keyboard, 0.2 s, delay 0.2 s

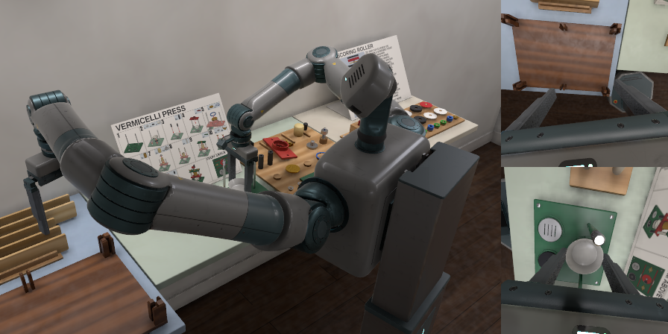R -9 1024 1426, 0 100 0, -61 0 79, 78. L -382 739 905, 0 100 0, 64 0 77, 128. Base. Camera 1080, 1 56 83, 100 -3 0

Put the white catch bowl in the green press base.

R> f7 x4
